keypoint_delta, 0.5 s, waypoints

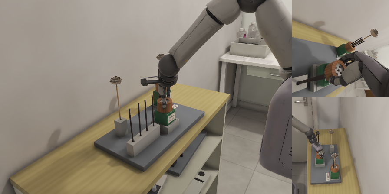R 45 414 819, 0 100 0, -4 0 100, 50, tips 13 7 105, 18 69 105, 4 71 105, -11 66 102. Base. Camera 548, -2 43 90, 100 5 0

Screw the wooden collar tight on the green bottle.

R501500502472500521531500478t500534492i499481497m500488498r500495499 B499500500
